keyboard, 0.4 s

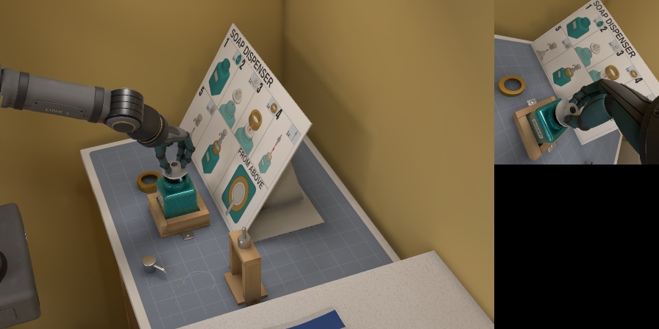R -156 929 1161, -1 100 0, 72 1 69, 19, tips 12 24 104, 20 56 105, 5 55 105. Base. Camera 1069, -1 63 78, 100 1 0

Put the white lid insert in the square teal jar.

> f4 s1 i1 x15
